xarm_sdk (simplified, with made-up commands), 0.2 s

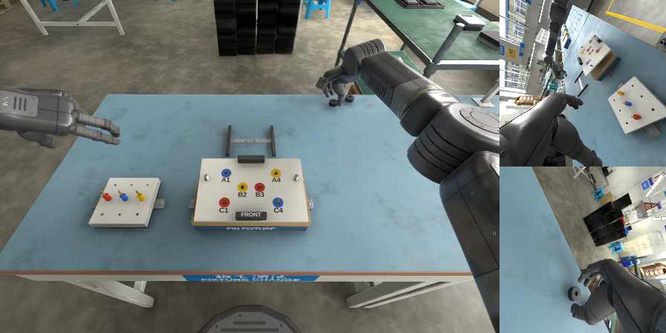R 784 -283 832, 11 -32 -94, 94 33 0, 41, tips 15 19 124, 23 75 126, 6 75 126, -10 40 66, -21 39 60. L 450 326 967, 42 7 -91, -17 99 0, 96, tips 15 12 123, 23 -106 124, 6 -106 126, -10 -40 66, -22 -39 59. Base. Head 0 44. Camera 143 1 1279, 62 0 -79, 0 -100 0
right.set_servo_cartesian([784.1, -282.9, 832.0, 180.0, 19.9, 109.4])
right.set_gripper_position(366)
right.move_thumb(15.2, 18.8, 124.5)
right.move_index(23.4, 75.1, 125.6)
right.move_middle(6.3, 75.1, 125.5)
right.move_ring(-9.8, 40.1, 66.4)
right.move_little(-21.5, 39.2, 60.0)
left.set_servo_cartesian([450.5, 326.4, 966.9, 179.9, 25.0, -170.5])
left.set_gripper_position(850)
left.move_thumb(15.2, 12.3, 123.0)
left.move_index(23.4, -106.1, 124.1)
left.move_middle(6.5, -106.1, 125.7)
left.move_ring(-10.2, -40.0, 65.9)
left.move_little(-21.5, -38.8, 59.2)
base.move(0.0, 0.0, 0.0)
head.move(0.0, 44.1)

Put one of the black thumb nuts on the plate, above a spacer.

right.set_servo_cartesian([784.7, -283.1, 818.8, 180.0, 19.9, 109.5])
right.set_gripper_position(362)
right.move_thumb(15.4, 19.0, 124.8)
right.move_index(23.4, 75.2, 125.2)
right.move_middle(6.3, 75.0, 125.6)
right.move_ring(-9.9, 40.1, 66.5)
right.move_little(-21.3, 39.2, 60.1)
left.set_servo_cartesian([450.0, 326.5, 967.0, 179.9, 25.0, -170.5])
left.move_thumb(15.3, 11.9, 123.3)
left.move_index(23.5, -106.2, 124.6)
left.move_middle(6.6, -105.8, 125.6)
left.move_ring(-10.3, -40.0, 65.5)
left.move_little(-20.6, -38.8, 58.9)
base.move(0.1, -0.2, 0.0)
